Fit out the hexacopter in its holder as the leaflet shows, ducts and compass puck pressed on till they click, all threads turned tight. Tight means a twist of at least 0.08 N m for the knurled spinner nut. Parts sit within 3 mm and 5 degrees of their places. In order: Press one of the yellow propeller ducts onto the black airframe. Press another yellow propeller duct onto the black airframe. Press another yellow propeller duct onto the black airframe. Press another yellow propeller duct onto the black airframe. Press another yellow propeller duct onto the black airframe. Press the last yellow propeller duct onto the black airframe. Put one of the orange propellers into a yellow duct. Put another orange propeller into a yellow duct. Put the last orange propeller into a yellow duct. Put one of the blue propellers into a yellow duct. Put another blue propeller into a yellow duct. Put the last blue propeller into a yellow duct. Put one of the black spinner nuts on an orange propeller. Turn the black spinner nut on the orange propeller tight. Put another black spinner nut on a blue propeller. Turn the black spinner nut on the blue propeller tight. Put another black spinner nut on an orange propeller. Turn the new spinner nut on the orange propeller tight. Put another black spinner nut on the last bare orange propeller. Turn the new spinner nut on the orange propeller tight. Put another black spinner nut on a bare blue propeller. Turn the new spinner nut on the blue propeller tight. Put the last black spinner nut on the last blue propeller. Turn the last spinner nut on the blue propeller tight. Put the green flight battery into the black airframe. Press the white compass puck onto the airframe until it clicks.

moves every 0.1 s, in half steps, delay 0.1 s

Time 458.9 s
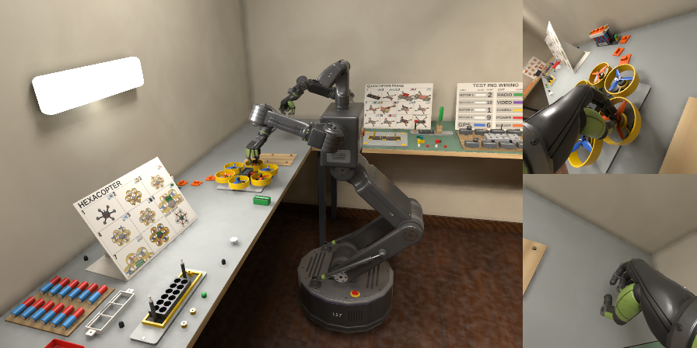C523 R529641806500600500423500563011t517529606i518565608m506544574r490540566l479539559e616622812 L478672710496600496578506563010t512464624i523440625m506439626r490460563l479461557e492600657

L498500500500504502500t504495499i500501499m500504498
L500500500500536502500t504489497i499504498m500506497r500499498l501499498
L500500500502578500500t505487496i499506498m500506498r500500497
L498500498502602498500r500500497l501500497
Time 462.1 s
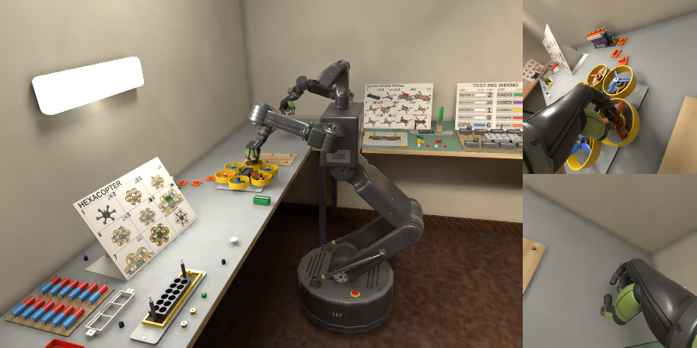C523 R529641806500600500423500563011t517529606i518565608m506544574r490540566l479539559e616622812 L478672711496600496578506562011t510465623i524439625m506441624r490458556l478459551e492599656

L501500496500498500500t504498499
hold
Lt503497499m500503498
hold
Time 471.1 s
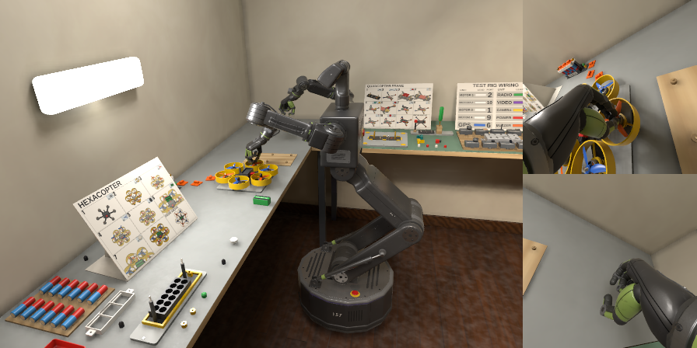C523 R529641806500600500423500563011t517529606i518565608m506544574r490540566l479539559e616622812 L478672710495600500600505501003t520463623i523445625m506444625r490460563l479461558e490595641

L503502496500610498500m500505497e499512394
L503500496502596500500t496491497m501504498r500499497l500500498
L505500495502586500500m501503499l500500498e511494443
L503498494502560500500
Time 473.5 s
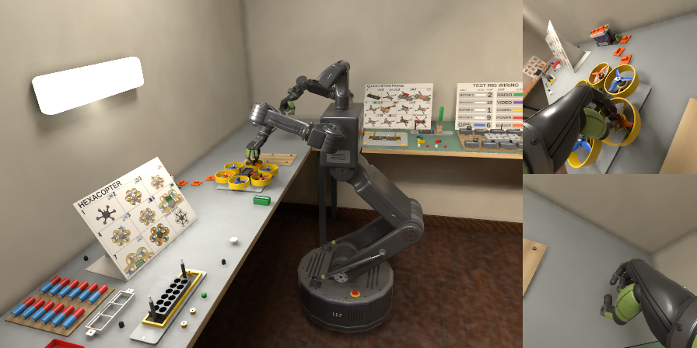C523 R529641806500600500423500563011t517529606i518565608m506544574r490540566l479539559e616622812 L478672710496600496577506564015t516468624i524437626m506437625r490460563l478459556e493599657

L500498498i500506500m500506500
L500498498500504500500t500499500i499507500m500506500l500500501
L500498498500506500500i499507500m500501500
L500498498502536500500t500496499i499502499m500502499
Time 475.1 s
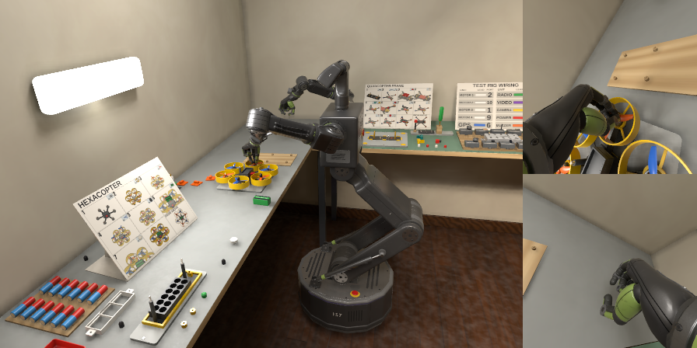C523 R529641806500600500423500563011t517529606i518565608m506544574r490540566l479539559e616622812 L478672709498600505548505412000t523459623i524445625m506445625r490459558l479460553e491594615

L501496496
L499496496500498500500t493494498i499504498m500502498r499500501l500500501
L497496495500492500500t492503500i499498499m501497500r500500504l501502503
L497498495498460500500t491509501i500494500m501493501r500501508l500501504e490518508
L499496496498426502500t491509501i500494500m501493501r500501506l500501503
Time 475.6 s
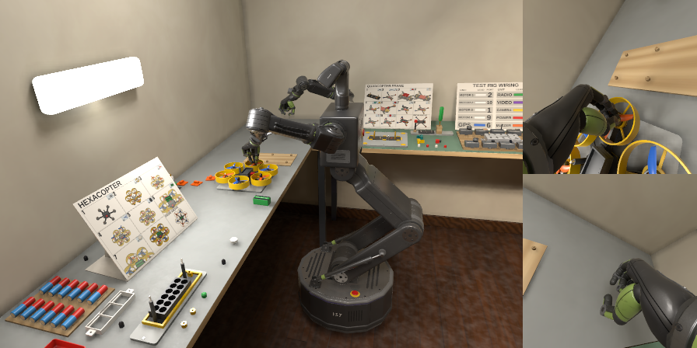C523 R529641806500600500423500563011t517529606i518565608m506544574r490540566l479539559e616622812 L478672709498600505551505414001t523460623i524444625m506444624r490459559l479460553e491595615

L500496498500402502500t495507501i500496500m500495501r500501505
L504496503500390502500t499503500i500497500m500498500l500500502
L503498505500386502500i500499500
L502500502498386502500t501499500l500500502e512498622
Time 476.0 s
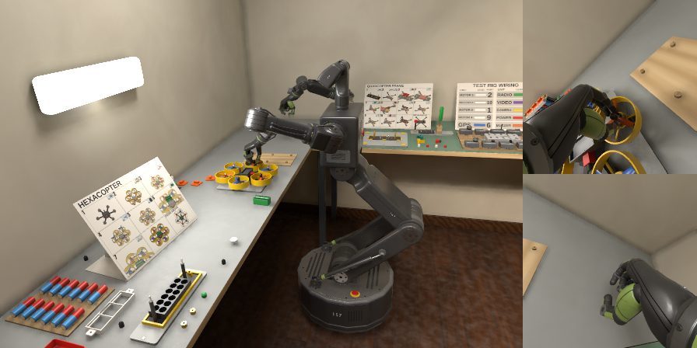C523 R529641806500600500423500563011t517529606i518565608m506544574r490540566l479539559e616622812 L478672709496600502594505466018t514469624i524437625m506437626r490460566l478461557e489596629

L502502500498384502500i500501500
L502500500498386502500m500501500l501500502e521512606
L502500498498416500500
L502500498498462500500
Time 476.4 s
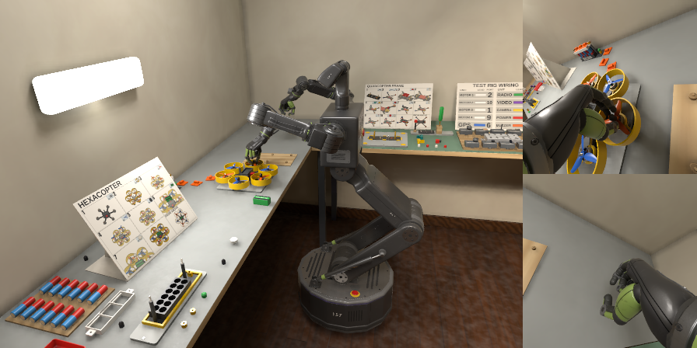C523 R529641806500600500423500563011t517529606i518565608m506544574r490540566l479539559e616622812 L478672709495600497587506550017t515469624i524437625m506437625r490460566l478461559e492598653

hold
hold
hold
hold
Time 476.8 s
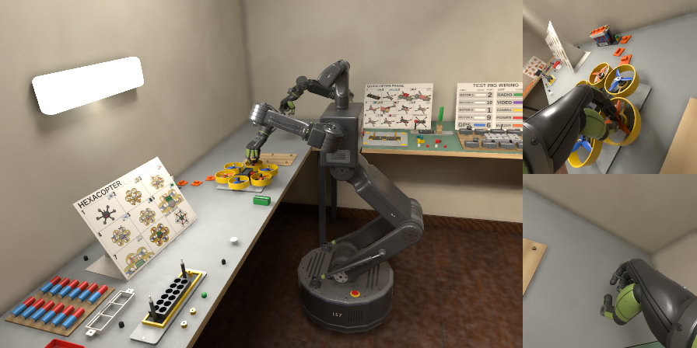C523 R529641806500600500423500563011t517529606i518565608m506544574r490540566l479539559e616622812 L478672709496600496577506563016t515469624i524438625m506438625r490460566l479461560e493599657

hold
L500502500
hold
Li500501500
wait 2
Lt501495500i500505500m500505500
L502502500502502500500
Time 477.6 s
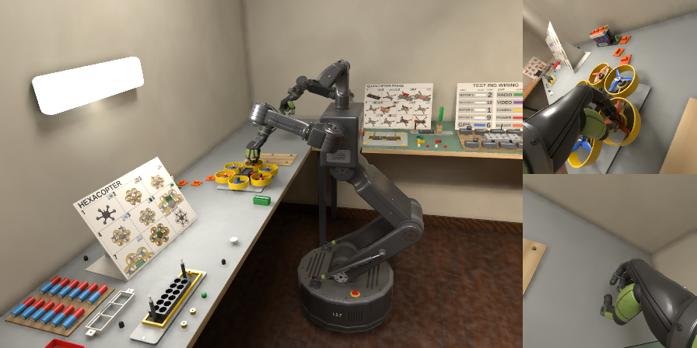C523 R529641806500600500423500563011t517529606i518565608m506544574r490540566l479539559e616622812 L478672710496600495577506563016t515468624i524438625m506438625r490460566l479461560e493599657

L502502500502504500500t501494500i500506500m500505500
L500504498500512498500t501494500i500506500m500501500
L500504498500548498500t500499500i500506500
L501504496500588498500t501496498i499502499m500503498
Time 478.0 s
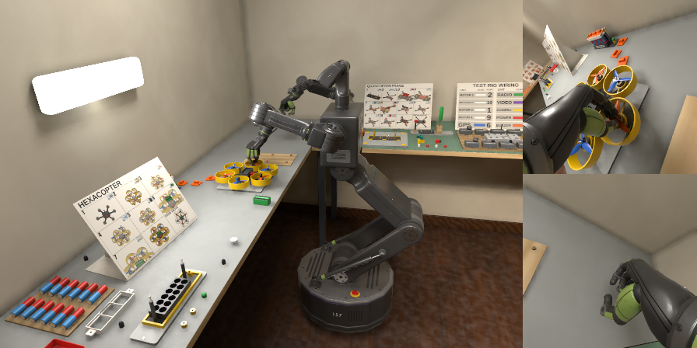C523 R529641806500600500423500563011t517529606i518565608m506544574r490540566l479539559e616622812 L478672710495600496583506556007t515464625i524444626m506441626r490460566l479461560e493598656

L501502494502610498500t501490496i499503498m500507497r500499498l500500498e487476408
L501498494502614498500t501484495i499503498m499509497r500500497
L501496494502616500500t500484494i499505498l500500497
L501496496502614500500t498485495m500506498r500500497
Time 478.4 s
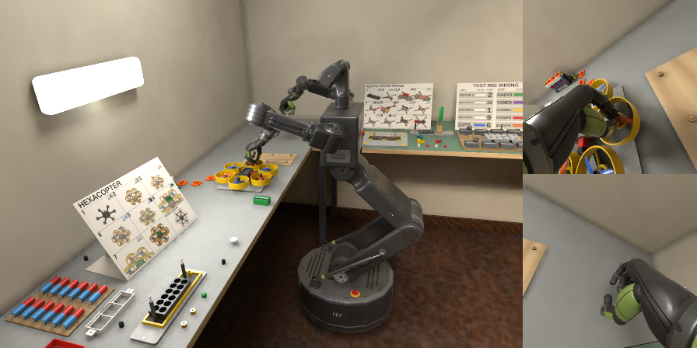C523 R529641806500600500423500563011t517529606i518565608m506544574r490540566l479539559e616622812 L478673709495600501595505468003t519462624i524444625m506445625r490460564l479461557e489595631

L500496498502604500500t498486495i498507497m500505497r500500497l501499498e502512401
L500496498502590498500r500500497l501499498
L498496498502574498500e514484460
L498496498504542501500t493489496r500500497l500500498
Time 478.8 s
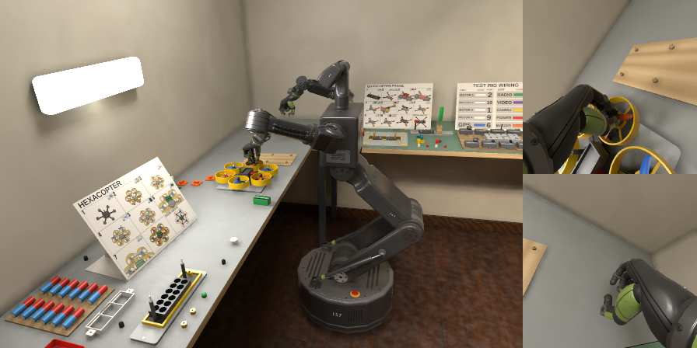C523 R529641806500600500423500563011t517529606i518565608m506544574r490540566l479539559e616622812 L478673709498600504558504419000t523460623i524444625m505446624r491460561l479460555e490596617

Lt491491497i499507498m501503499l500500498
Lt490490496i498508497r499499497l500500498
Lm501503498l500499498
hold
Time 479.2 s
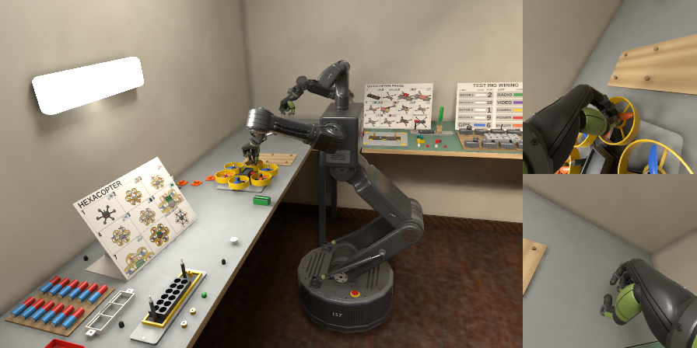C523 R529641806500600500423500563011t517529606i518565608m506544574r490540566l479539559e616622812 L478673709498600505548505413000t524460624i524444625m506446624r490460558l479460552e491594615

Lt489490496r500499499l500499499
L500492498
hold
Lt488489496m500503499r500498499
L500498498500500500500
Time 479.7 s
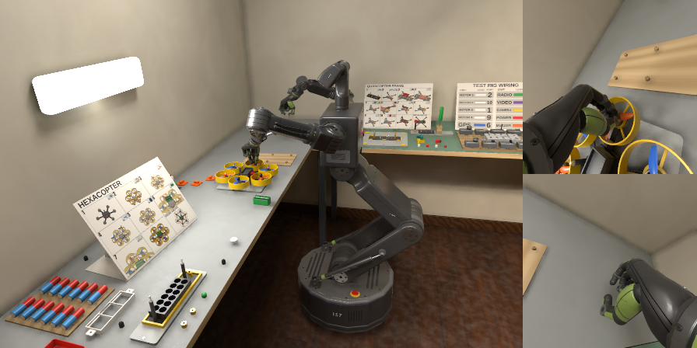C523 R529641806500600500423500563011t517529606i518565608m506544574r490540566l479539559e616622812 L478672709498600505548505413000t524460624i524444625m506446624r490459556l478458551e491594615

hold
hold
L501498496
Lt487489495i499507497
L501496496502492500500t493495498i500504499m500502499
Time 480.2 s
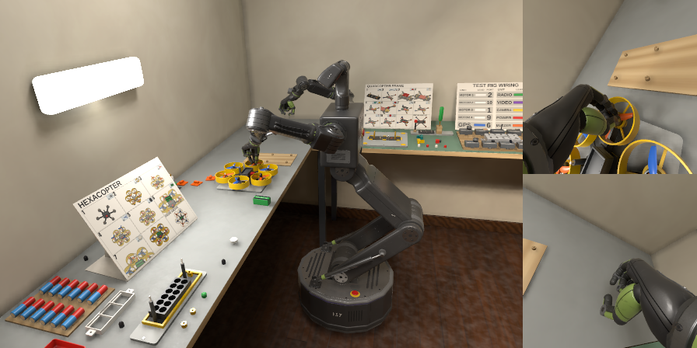C523 R529641806500600500423500563011t517529606i518565608m506544574r490540566l479539559e616622812 L478673709498600505549505413000t523460624i524444625m505446625r490457556l478458551e491594615

L499494494502478502500t501500500i499500500m500501500
L499494494502458502500t500502500i499498500m500498500
L501496496500434500500t499504500i499496500m500496500
L502494498500426500500t496508500i500493499m500492499r500501502l500501501
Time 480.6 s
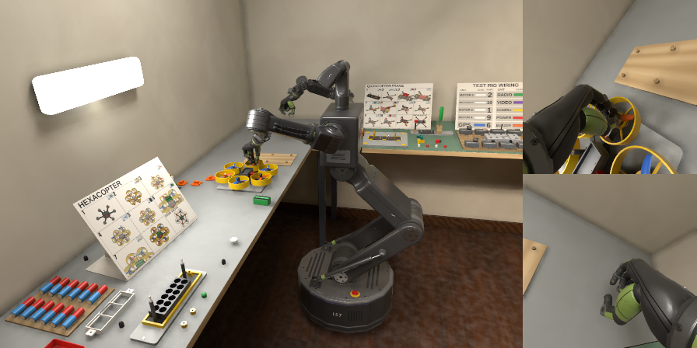C523 R529641806500600500423500563011t517529606i518565608m506544574r490540566l479539559e616622812 L478672709496600505568506427004t525462624i524441626m505444625r490457556l478458551e491595616

L502492498500430502500t493509500i500493499m501492500r500503503l500500503e500484567
L502494498500448500500t492507500i500496500r500502506l500501503e504482556
L502496498500476500500t495503501i500500501r500501504l501502506
Lt497500500
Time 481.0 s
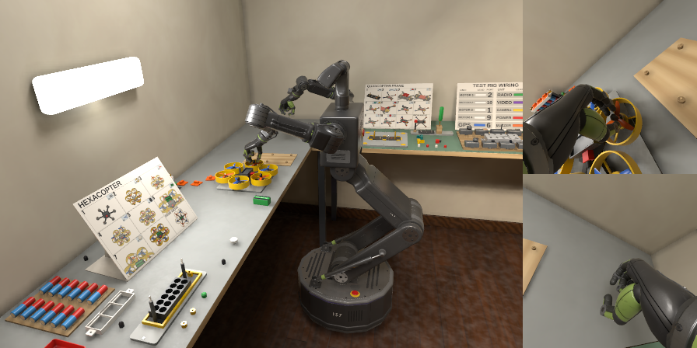C523 R529641806500600500423500563011t517529606i518565608m506544574r490540566l479539559e616622812 L478671709494600503593506464021t517471624i523434625m506436625r490460560l478459554e490593628

L501498496t499499500i500501500r500500502l500500503
Lr500500502l500500502
Lr500500502
Lr500500502
L502500498r500500502
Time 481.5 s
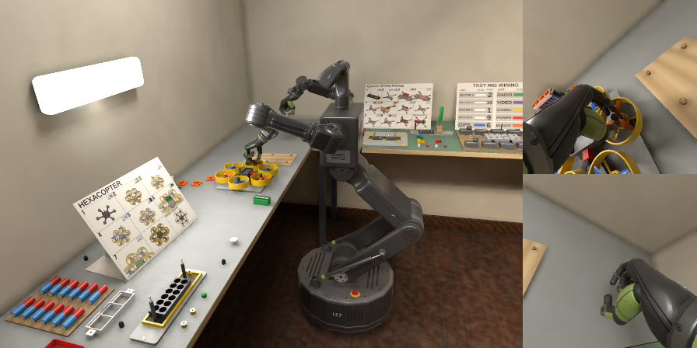C523 R529641806500600500423500563011t517529606i518565608m506544574r490540566l479539559e616622812 L478671709494600503593506465020t515471624i523436625m506436625r490460563l478461559e490593629

Lr500500502
L500500498
hold
hold
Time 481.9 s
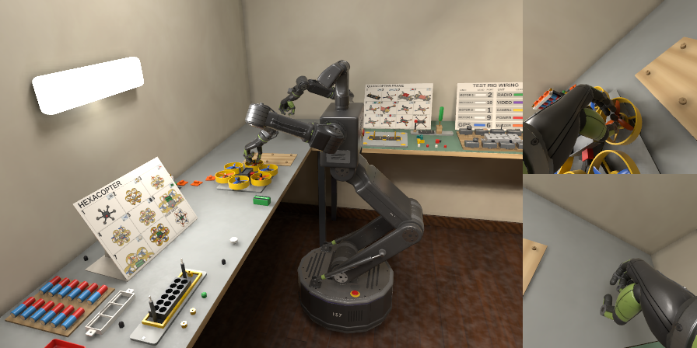C523 R529641806500600500423500563011t517529606i518565608m506544574r490540566l479539559e616622812 L478671709494600503593506464020t515471624i523436625m506436625r490460566l479461559e490593629

L503474496t500502500i500498500m500498500
L501448494500498500500
L500430480500490500500
L495420460500484500500
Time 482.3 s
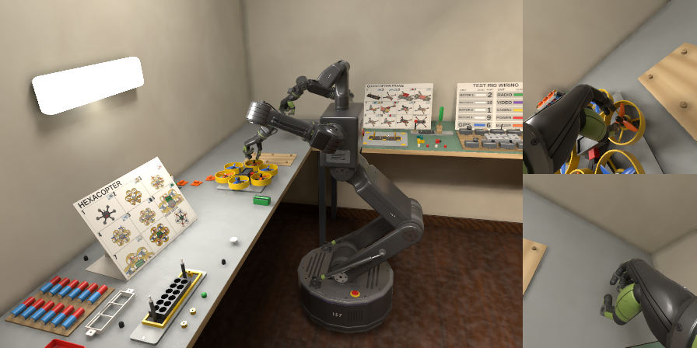C523 R529641806500600500423500563011t517529606i518565608m506544574r490540566l479539559e616622812 L478664708494600502594506466023t515472624i523434625m506434625r490460566l479461559e492590628

L494432436500480500500
L492452413500478500500
L488472402500478500500
L487488398500478500500e526502415
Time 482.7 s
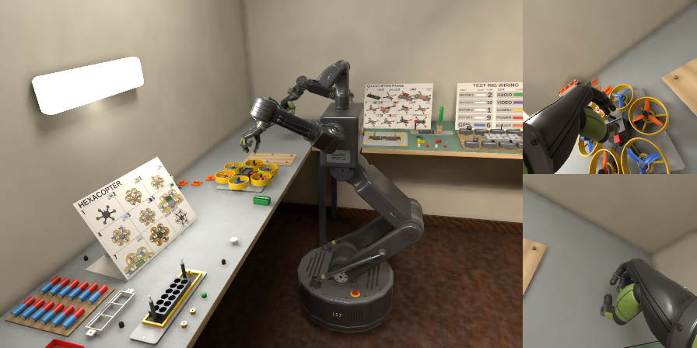C523 R529641806500600500423500563011t517529606i518565608m506544574r490540566l479539559e616622812 L476651693493600502598507481024t515472624i523434625m506434625r490460566l479461559e497584615

L487498396500478500500e528510416
L489498398498480500500e528518416
L489498398498480500500e532526416
L489500396500478500500e538532418
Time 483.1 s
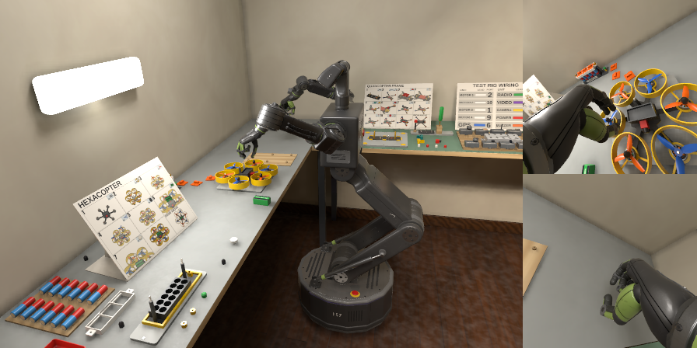C523 R529641806500600500423500563011t517529606i518565608m506544574r490540566l479539559e616622812 L473651670493600501600507497024t515472624i523434625m506434625r490460566l479461559e503586596

L487500396500478500500e542538418
L487500398498478500500e541548420
L487500398498478500500e540566426
L487500398498478500500
